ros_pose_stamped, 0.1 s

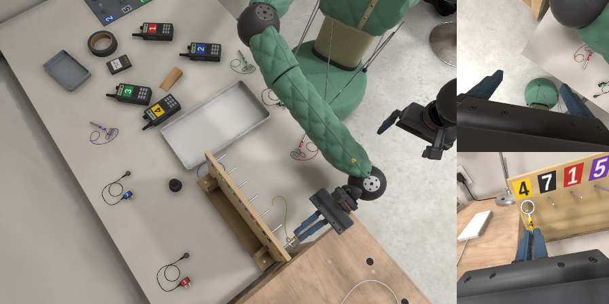R 1023 191 119, 88 -35 -31, -37 -93 -1, 7. L 696 298 202, 0 0 -100, 0 -100 0, 110. Camera 1172 72 916, -28 -18 -94, -53 85 0
right_pose: {position: {x: 1.0228, y: 0.1914, z: 0.1191}, orientation: {x: 0.795, y: -0.156, z: 0.575, w: 0.109}}
right_gripper: {position: 0.0067}
left_pose: {position: {x: 0.6961, y: 0.2977, z: 0.2016}, orientation: {x: 1.000, y: 0.000, z: -0.001, w: 0.000}}
left_gripper: {position: 0.1100}

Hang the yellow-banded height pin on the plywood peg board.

right_pose: {position: {x: 1.0357, y: 0.1857, z: 0.1139}, orientation: {x: 0.795, y: -0.155, z: 0.576, w: 0.109}}
right_gripper: {position: 0.0000}
left_pose: {position: {x: 0.6963, y: 0.2979, z: 0.2017}, orientation: {x: 1.000, y: 0.000, z: -0.001, w: 0.000}}
